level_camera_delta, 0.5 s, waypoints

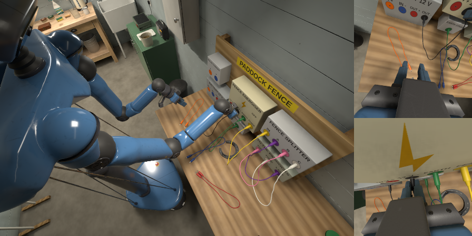R 222 834 562, 44 82 37, 41 18 -89, 11. L -83 800 646, 50 86 10, 42 -14 -90, 30. Base. Camera 1024, -13 83 55, 99 15 0

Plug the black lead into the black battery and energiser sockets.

R511498505501500497489 L502501501500500501500 B500500500
